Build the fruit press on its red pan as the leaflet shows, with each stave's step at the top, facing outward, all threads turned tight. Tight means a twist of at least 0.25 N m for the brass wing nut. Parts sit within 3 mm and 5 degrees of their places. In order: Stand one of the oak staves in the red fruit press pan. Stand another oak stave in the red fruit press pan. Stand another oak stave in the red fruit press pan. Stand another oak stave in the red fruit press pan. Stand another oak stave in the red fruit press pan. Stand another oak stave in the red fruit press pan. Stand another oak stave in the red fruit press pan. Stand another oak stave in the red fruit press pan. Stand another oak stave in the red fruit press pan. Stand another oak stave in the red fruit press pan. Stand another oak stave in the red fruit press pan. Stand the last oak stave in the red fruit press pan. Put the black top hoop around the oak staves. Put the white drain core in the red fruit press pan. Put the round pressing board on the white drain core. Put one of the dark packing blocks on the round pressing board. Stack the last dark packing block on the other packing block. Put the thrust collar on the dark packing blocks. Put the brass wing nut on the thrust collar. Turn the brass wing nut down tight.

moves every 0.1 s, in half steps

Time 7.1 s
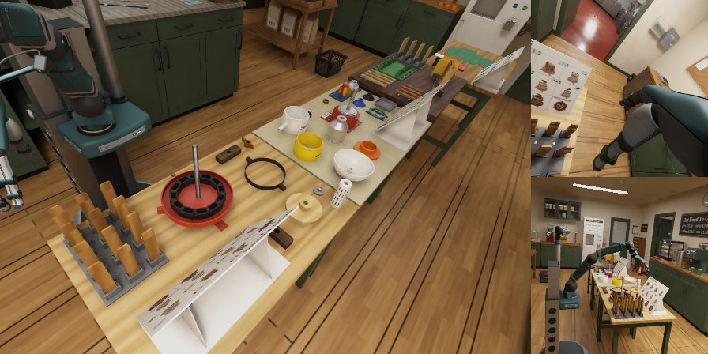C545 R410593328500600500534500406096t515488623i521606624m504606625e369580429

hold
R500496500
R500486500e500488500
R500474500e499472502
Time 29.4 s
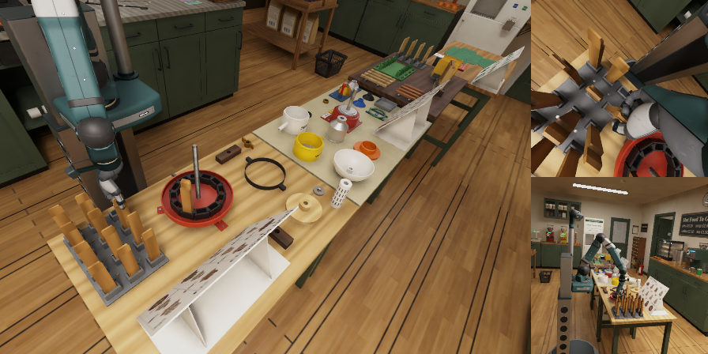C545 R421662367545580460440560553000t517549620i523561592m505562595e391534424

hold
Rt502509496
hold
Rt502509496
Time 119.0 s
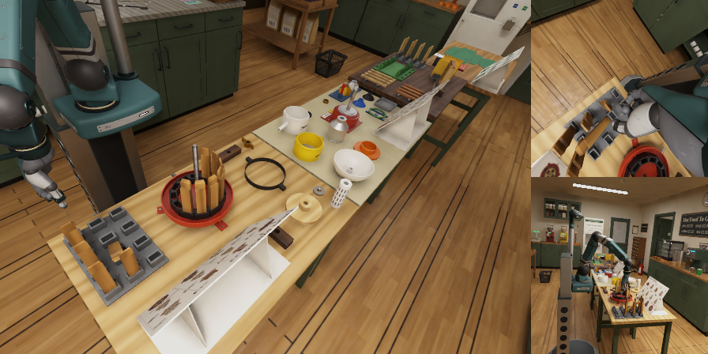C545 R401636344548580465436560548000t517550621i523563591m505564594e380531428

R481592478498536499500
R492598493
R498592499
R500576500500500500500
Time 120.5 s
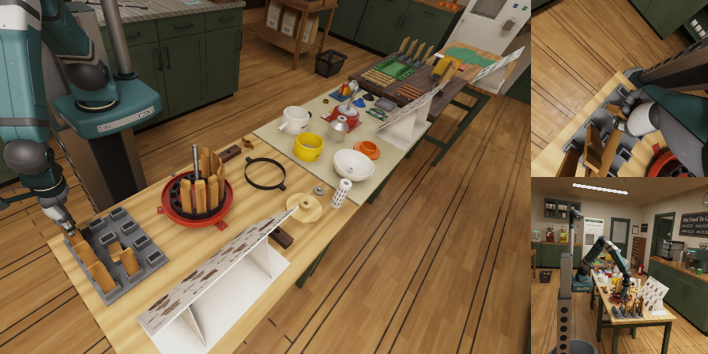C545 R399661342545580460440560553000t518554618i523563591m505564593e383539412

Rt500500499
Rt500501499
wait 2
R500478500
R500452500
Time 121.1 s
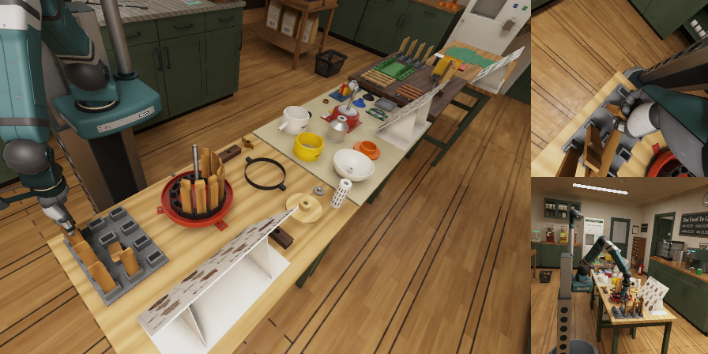C545 R399660342545580460440560553000t518554618i523563591m505564594e383539412

R500424500
R500408500500498500500
R506400506500488500500
R513402514500474500500
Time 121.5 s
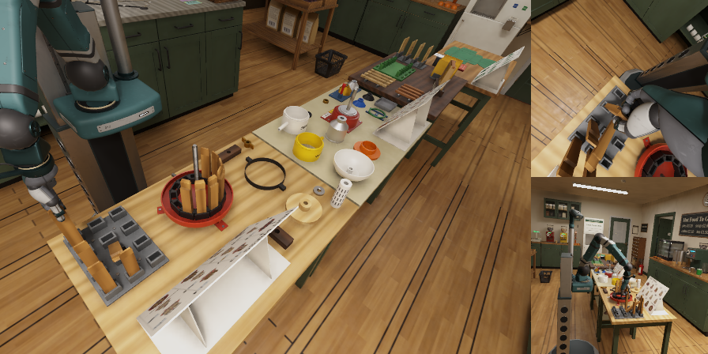C545 R400643342546580461439560551000t518554618i523563591m505564594e381533423

R525430533500446500500
R535462547500420500500
R539488557502406501500
R540496559502402501500
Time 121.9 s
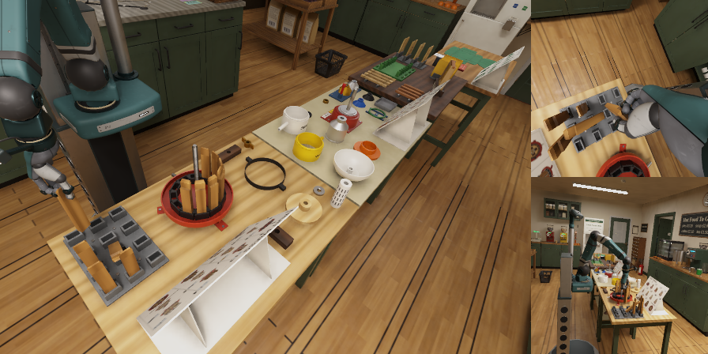C545 R406633351558580482424560523000t518554618i523563591m505564594e380530432

R538500558500400500500
R536500557500400500500
R535500556500400500500
R533500555500400500500
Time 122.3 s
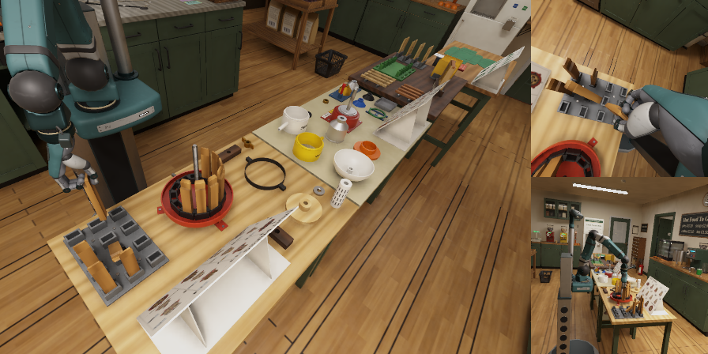C545 R414633366553580529430560462000t518554618i523563591m505564594e380529437

R532498553500398500500
R532498553500398500500
R531500550500396500500
R532500548500394500500
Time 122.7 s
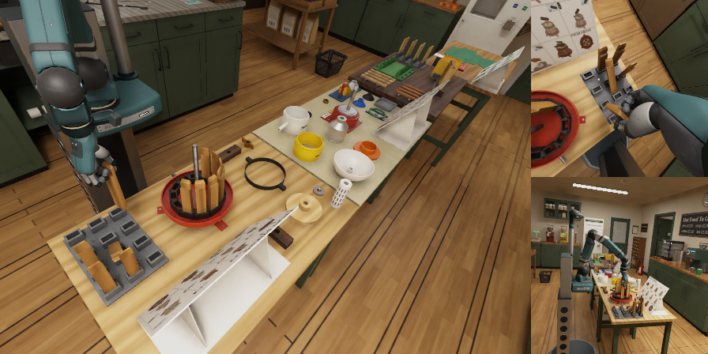C545 R420633378520580556473560425000t518554618i523563591m505564594e381528440

R532498546500392500500
R532498546500394500500
R533500544500392500500
R534500542500390500500
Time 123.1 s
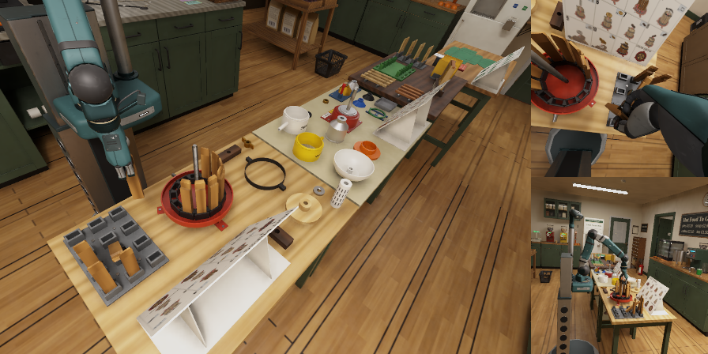C545 R424633387475580554533560427000t518554618i523563591m505564594e383528442

R535500540502388501500
R537498540502388501500
R540500539500388500500
R543500538500388500500
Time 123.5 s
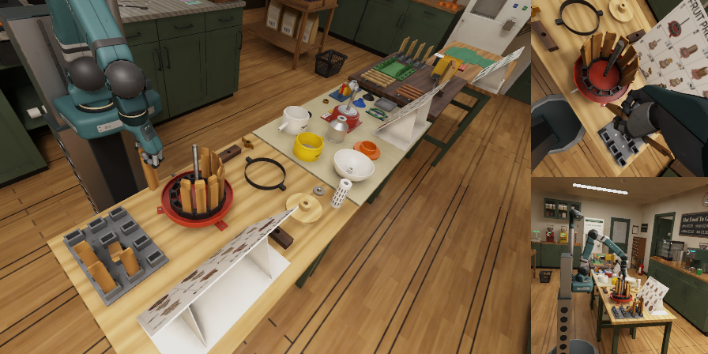C545 R431633394443580520575560473000t518554618i523563591m505564594e386528443

R545500539500386500500
R546498540500386500500
R548500541500386500500
R548500541500386500500
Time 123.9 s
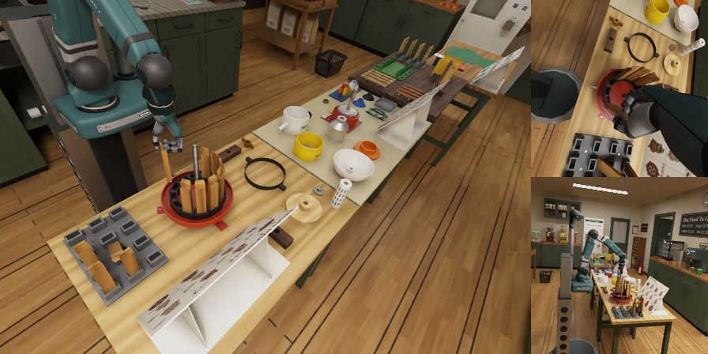C545 R440633401446580473571560536000t518554618i523563591m505564594e388528446

R549500544500388500500
R551500545500388500500
R551500547500388500500
R550502549500388500500
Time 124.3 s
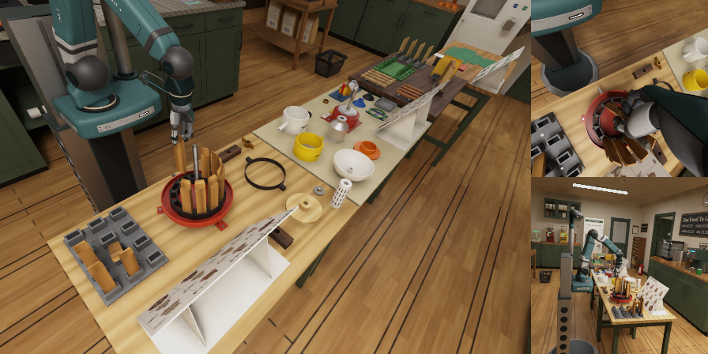C545 R452633409482580442523560576000t518554618i523563591m505564594e390528448

R548514550500394500500
R543528545500406500500
R527544529500440500500
R512548511500474500500
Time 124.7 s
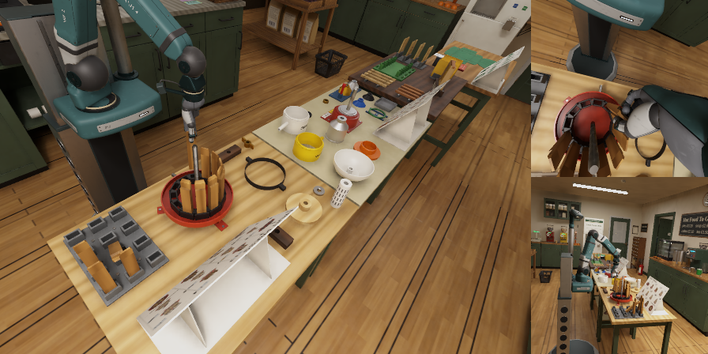C545 R462638417520580443474560575000t518554618i523563591m505564594e393529450

R502532501t502508496
R500512500
hold
Rt500502498
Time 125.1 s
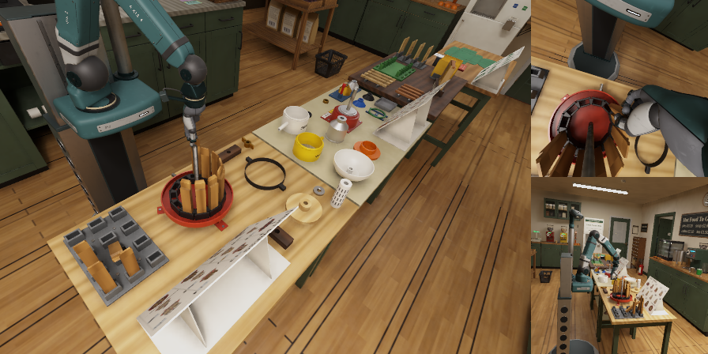C545 R462642418521580444472560575000t519559615i523563591m505564594e396529449

Rt499499499
Rt499496501
Rt501487507
Rt499474511
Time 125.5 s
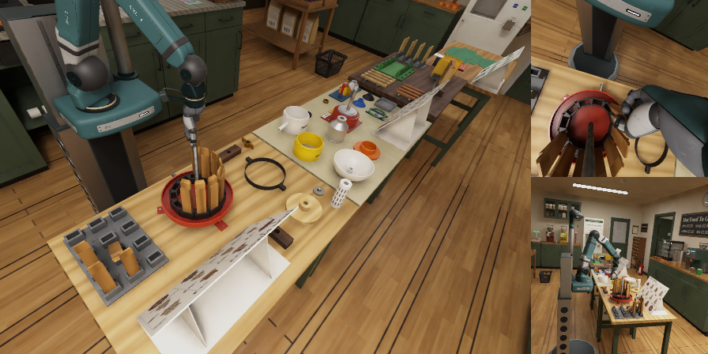C545 R462642418521580444472560575000t519554617i523563591m505564594e396529449

Rt503487506
Rt500499501
Rt499508498
Rt497507498
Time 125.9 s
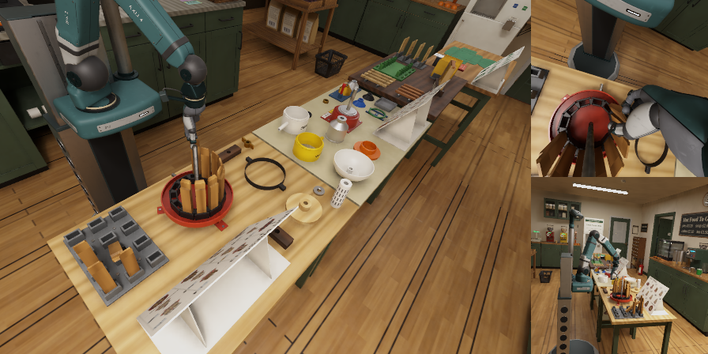C545 R462642418521580444472560575005t519544623i523563591m505564594e396529449

Rt498505498
hold
hold
Rt500501499
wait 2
R500500500500506500500t500501500
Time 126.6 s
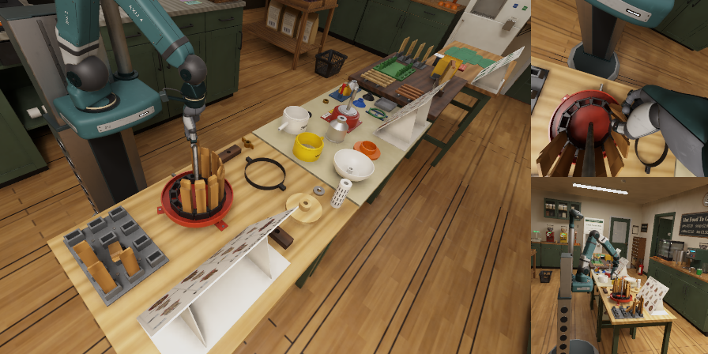C545 R462642418521580444472560575000t517549620i523563591m505564594e396529449

R501500503500512500500
R502500505500516500500
R502500505500516500500
R502500504500516500500
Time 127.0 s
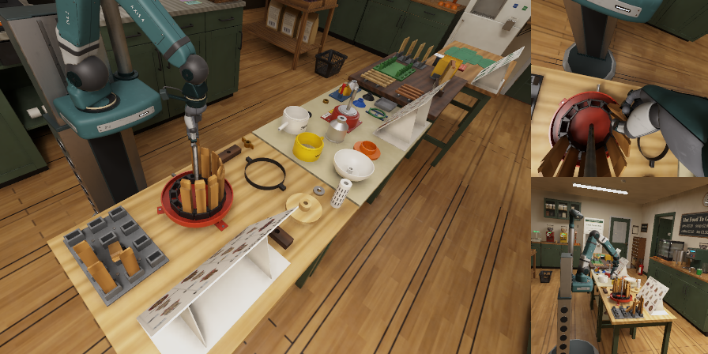C545 R462642419515580442480560577000t518550620i523563591m505564594e396530449

R502500504500516500500
R502500505500516500500
R502502505500516500500
R501508503500512500500
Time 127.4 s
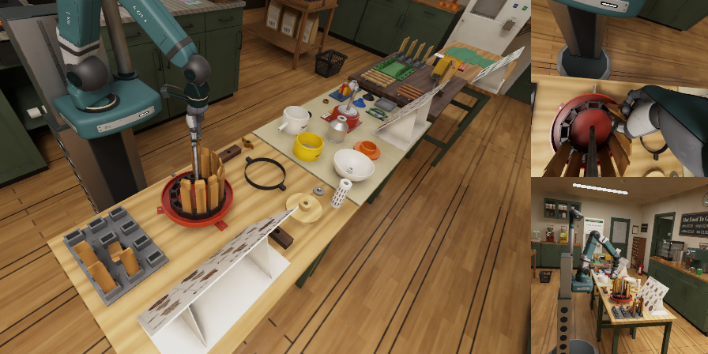C545 R462643419508580440489560579000t518550620i523563591m505564594e397530449

R501514503500508500500
R499520502
R500520500
hold
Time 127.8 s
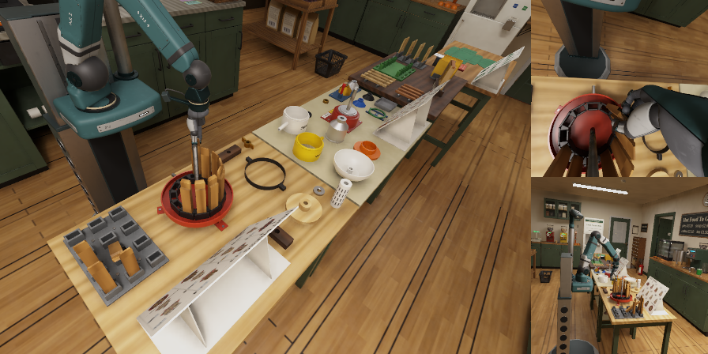C545 R463646420506580440491560579000t518550620i523563591m505564593e400531448

R500504500
Rt500498500
Rt499494501
hold
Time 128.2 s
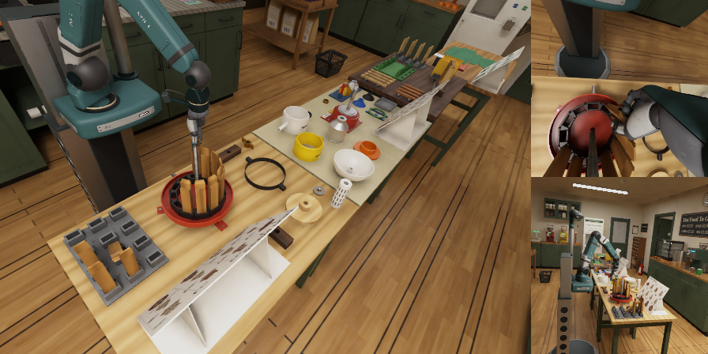C545 R462646420506580440491560579002t517546621i523563591m505564594e400531448

Rt500502499
hold
R500498500500506500500
R498496499500512500500
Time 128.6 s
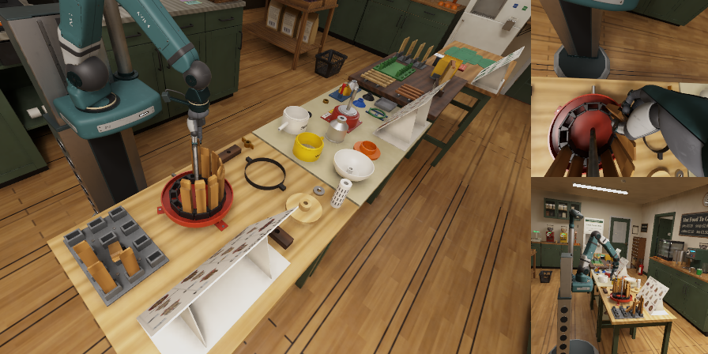C545 R462646420505580440493560580000t517549620i523563591m505564594e400531448

Rt500501500
hold
R500500500
hold
Rt502509495
hold
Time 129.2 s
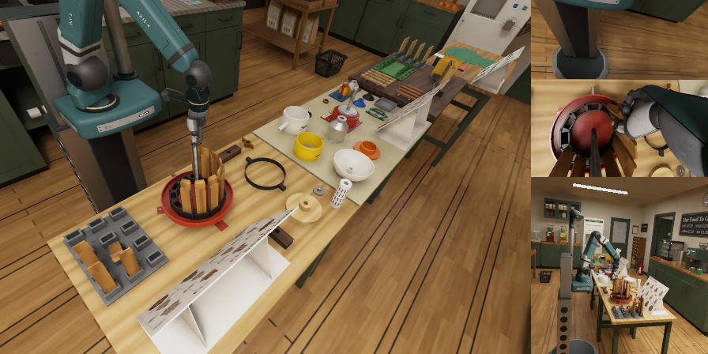C545 R462646420503580440495560580000t518552619i523563591m505564594e400531448

Rt502508496
Rt501508496
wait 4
Rt501506497
hold
hold
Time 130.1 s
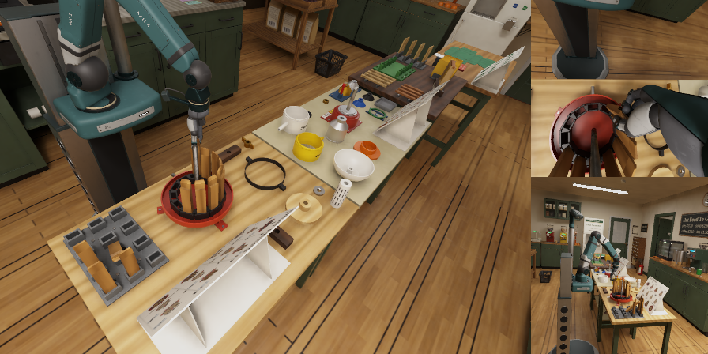C545 R462646420503580440495560580000t518556617i523564591m505564594e400531448

R499492497500498500500
R496482495500494500500
R495482493500486500500
R495490493500478500500
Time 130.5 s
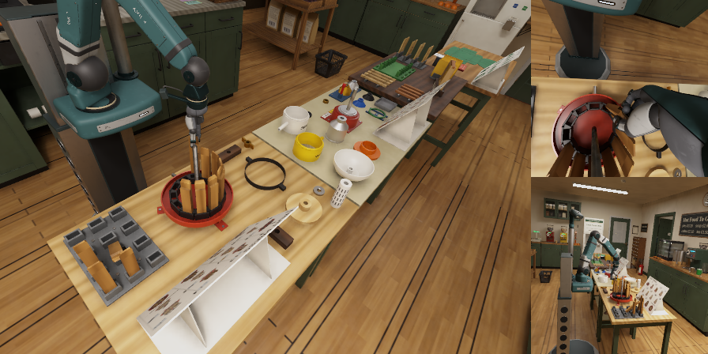C545 R462643419507580440490560579000t518556617i523564591m505564594e398530449

R498496492500476500500
R498496492500476500500
R497494494500476500500
R497494494500478500500
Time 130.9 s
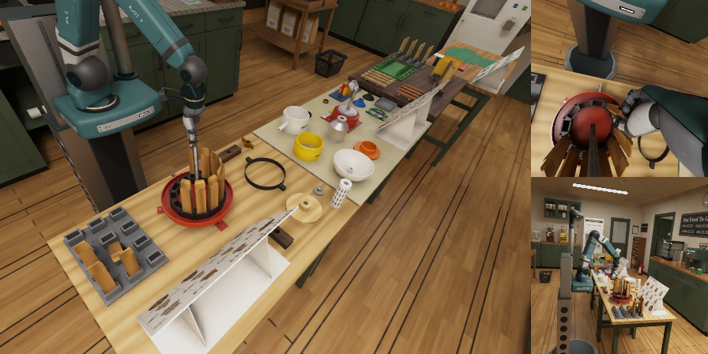C545 R461642417518580443476560576000t518556617i523564591m505564594e396530449

R498496495500486500500
R499500497
hold
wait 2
R502510501
